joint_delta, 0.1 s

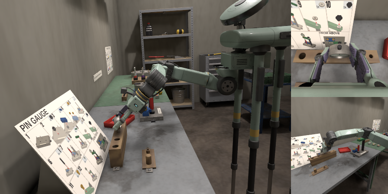R joints 0 107 -91 89 -117 86 86, 783 412 116, 70 6 -71, 9 -100 0, 55. Torso joints 606. Base. Camera 585 1281 446, 8 -97 -25, -100 -7 -7

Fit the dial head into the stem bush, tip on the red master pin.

R497525523478524515472490 B500500500
